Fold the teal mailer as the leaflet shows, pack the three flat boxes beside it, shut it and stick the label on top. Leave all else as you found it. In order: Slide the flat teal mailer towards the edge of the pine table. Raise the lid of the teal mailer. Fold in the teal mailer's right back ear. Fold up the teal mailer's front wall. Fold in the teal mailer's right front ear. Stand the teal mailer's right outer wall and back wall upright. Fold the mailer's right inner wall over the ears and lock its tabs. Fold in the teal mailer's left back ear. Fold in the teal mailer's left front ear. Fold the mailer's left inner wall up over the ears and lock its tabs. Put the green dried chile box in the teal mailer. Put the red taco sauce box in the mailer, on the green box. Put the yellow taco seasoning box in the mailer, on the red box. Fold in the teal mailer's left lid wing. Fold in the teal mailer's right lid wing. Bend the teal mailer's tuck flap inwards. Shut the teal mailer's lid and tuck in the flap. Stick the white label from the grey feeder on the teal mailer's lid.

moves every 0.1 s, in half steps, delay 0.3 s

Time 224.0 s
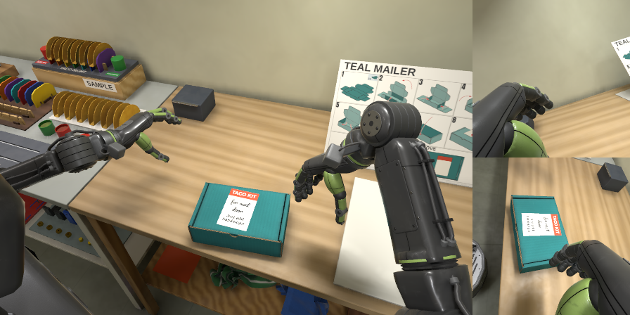C544 R531632349498595470439522576083t514498624i521596625m504596625r487596622l473596606e552615281 L449632407557576531472553420083t515502625i521404625m504404626r487403622l472403606e341632360

hold
L498498495
L498498495
L500498496
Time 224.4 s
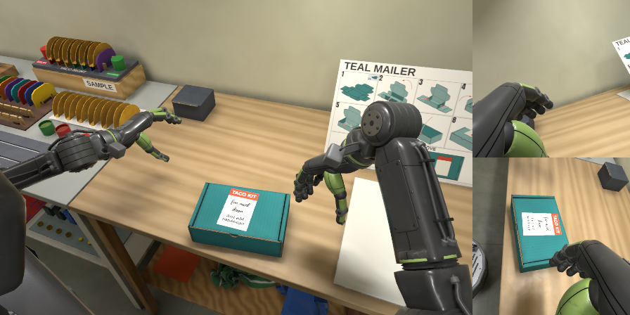C544 R531632350498595470439523576083t514498624i521596625m504596625r487596622l473596606e552615281 L449633407557576531472553420083t515502625i521404625m504404626r487403622l472403606e341632360

hold
hold
hold
R500498496
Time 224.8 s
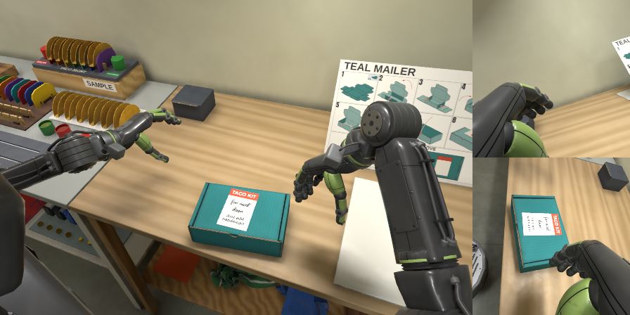C544 R531632349498595470439523576083t514498624i521596625m504596625r487596622l473596606e552615281 L449633407557576531472553420083t515502625i521404625m504404626r487403622l472403606e341632360

hold
hold
hold
hold
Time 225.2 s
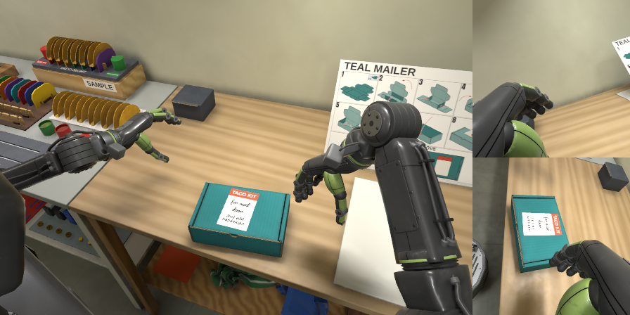C544 R531632349498595470439523576083t514498624i521596625m504596625r487596622l473596606e552615281 L449633407557576531472553420083t515502625i521404625m504404626r487403622l472403606e341632360

hold
hold
hold
hold
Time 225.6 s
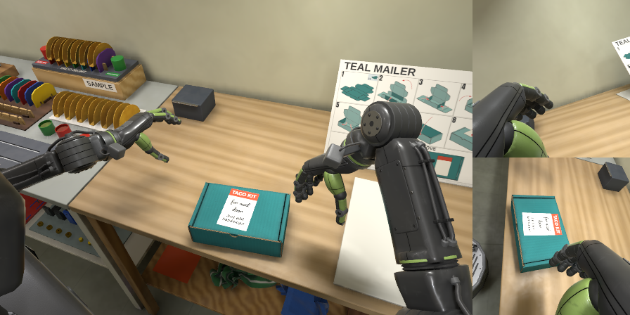C544 R531632349498595470439523576083t514498624i521596625m504596625r487596622l473596606e552615281 L449633407557576531472553420083t515502625i521404625m504404626r487403622l472403606e341632360

done
